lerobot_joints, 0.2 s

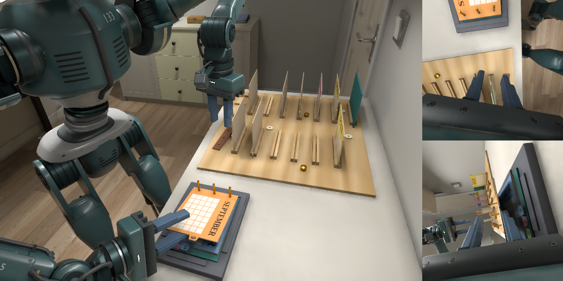R joints 79 51 -120 91 24 41 -54, 469 -106 71, 19 96 -19, 7 -20 -98, 36. L joints 123 38 -124 121 -73 67 161, 378 145 160, 1 -1 -100, -100 1 -1, 32. Torso joints 422. Base. Camera 768 -346 521, -54 62 -56, 78 63 -6
{"right_j1.pos": 79.0, "right_j2.pos": 51.2, "right_j3.pos": -120.1, "right_j4.pos": 91.4, "right_j5.pos": 23.6, "right_j6.pos": 40.5, "right_j7.pos": -54.3, "right_grip.pos": 32, "left_j1.pos": 122.9, "left_j2.pos": 37.8, "left_j3.pos": -123.7, "left_j4.pos": 120.5, "left_j5.pos": -72.9, "left_j6.pos": 67.0, "left_j7.pos": 160.9, "left_grip.pos": 29, "t1.pos": 422.2, "forward.pos": 0.0, "left.pos": 0.0, "turn_left.pos": 0.0}

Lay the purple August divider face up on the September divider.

{"right_j1.pos": 79.1, "right_j2.pos": 51.3, "right_j3.pos": -120.1, "right_j4.pos": 91.5, "right_j5.pos": 23.5, "right_j6.pos": 40.4, "right_j7.pos": -54.4, "right_grip.pos": 50, "left_j1.pos": 127.1, "left_j2.pos": 51.3, "left_j3.pos": -127.6, "left_j4.pos": 127.9, "left_j5.pos": -76.4, "left_j6.pos": 71.0, "left_j7.pos": 160.5, "left_grip.pos": 29, "t1.pos": 422.2, "forward.pos": 0.0, "left.pos": 0.1, "turn_left.pos": 0.0}
